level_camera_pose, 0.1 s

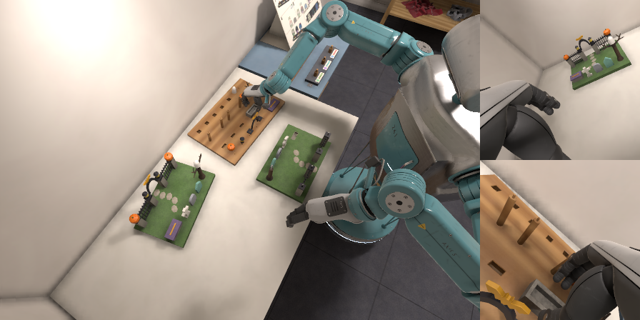R 32 881 709, 1 100 -1, -82 1 58, 42, tips 15 18 124, 21 75 126, 4 75 125. L 168 618 152, 0 100 0, 100 0 9, 96, tips 15 12 123, 21 -106 124, 4 -106 125. Base. Camera 941, -2 89 45, 100 2 0
R508720427501600499418501558042t500500500i500500500m500500500 L542655288500600500600500509096t500500500i500500500m500500500 B500500500

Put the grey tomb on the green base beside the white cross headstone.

R508724427501600500419500558042 L542654288
